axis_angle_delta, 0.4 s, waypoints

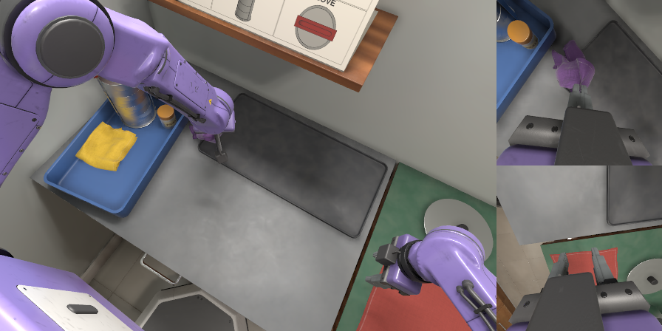R 455 -289 152, -1 8 -100, 100 9 0, 46. L 560 213 133, 33 24 -91, 58 -81 0, 2. Base. Camera 219 -79 798, 40 22 -89, 55 -84 4

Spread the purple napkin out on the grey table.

right position: 0.0 0.0 0.0
left position: -4.7 -5.5 4.3; rotation: -0.32 0.54 -0.78 6.9; gripper: 0.0
base: 0.0 0.0 0.0
